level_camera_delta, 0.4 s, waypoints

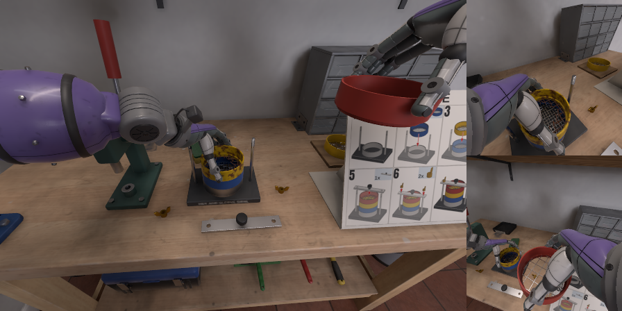R 199 77 247, -49 87 -2, -3 0 100, 96, tips 18 -20 120, 21 101 123, 3 101 123, -14 97 120. L -25 289 356, 48 87 -7, -14 0 -99, 96, tips 19 20 119, 22 -108 121, 4 -110 121, -13 -110 117. Base. Head -4 38. Camera 387, 0 61 79, 100 0 0

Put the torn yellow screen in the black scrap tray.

R500499500500500500495t496512504i500489502m500491500r502491500 L500500500500500500494t497489503i499513504m499514502r501519504 B500500500
